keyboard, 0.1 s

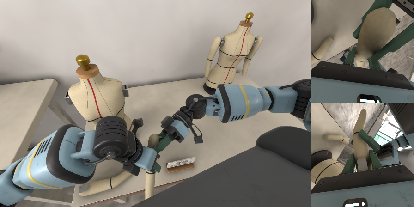R -7 405 163, -73 31 -61, 23 -73 -65, 41. L -11 443 123, 40 92 -3, 84 -38 -39, 35. Base. Head -22 48. Camera 602, 0 74 67, 100 0 0

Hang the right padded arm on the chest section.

R> z15 L> x35
